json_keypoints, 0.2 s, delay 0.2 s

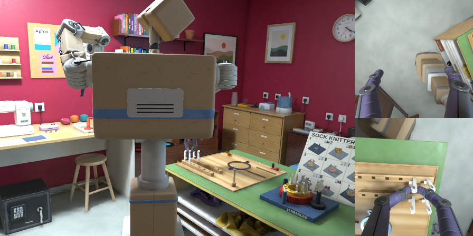R 488 -232 880, 0 1 -100, 86 51 0, 9, tips 0 -13 146, 0 13 147. L 454 281 1205, 0 0 -100, 0 -100 0, 126, tips 0 75 146, 0 -74 147. Base. Camera -1109 48 1380, 97 -12 -19, -12 -99 2
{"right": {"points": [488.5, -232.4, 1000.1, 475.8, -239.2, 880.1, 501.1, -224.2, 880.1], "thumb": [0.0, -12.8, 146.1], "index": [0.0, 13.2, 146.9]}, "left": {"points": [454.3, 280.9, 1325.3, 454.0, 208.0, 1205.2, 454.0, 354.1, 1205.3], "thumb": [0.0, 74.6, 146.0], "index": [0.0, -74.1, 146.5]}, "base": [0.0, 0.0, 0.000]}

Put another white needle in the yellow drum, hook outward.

{"right": {"points": [433.5, -271.6, 1033.1, 424.2, -274.4, 913.1, 443.4, -268.7, 913.2], "thumb": [0.0, 0.2, 140.1], "index": [0.0, -5.8, 137.9]}, "left": {"points": [453.9, 280.7, 1325.6, 453.6, 207.8, 1205.5, 453.6, 353.9, 1205.7]}}
